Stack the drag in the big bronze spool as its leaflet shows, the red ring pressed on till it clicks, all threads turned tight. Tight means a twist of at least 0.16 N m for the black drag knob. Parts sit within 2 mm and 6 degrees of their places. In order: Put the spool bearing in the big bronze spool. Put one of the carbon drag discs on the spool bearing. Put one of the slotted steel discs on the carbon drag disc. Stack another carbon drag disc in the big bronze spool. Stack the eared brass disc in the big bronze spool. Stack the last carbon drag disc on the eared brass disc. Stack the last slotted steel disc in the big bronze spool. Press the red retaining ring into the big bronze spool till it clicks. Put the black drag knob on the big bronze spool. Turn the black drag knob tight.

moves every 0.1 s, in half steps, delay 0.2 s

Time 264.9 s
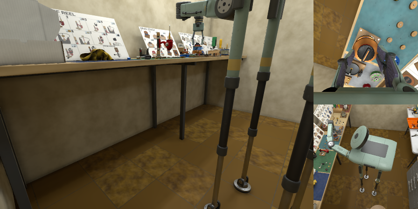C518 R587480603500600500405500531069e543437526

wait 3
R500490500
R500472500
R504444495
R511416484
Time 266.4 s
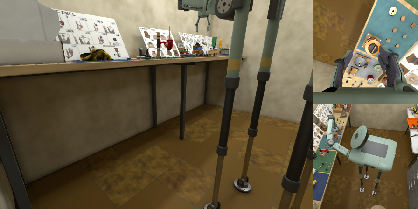C518 R593455594500600501405500531070e545425524

hold
hold
hold
hold
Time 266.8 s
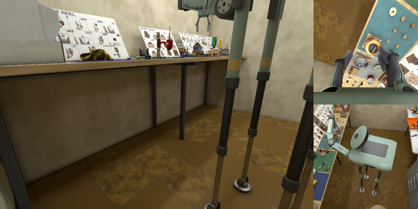C518 R593455594500600500405500531070e545425524

hold
hold
hold
hold
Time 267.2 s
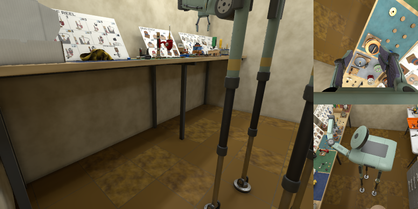C518 R593455594500600500405500531070e545425524

done
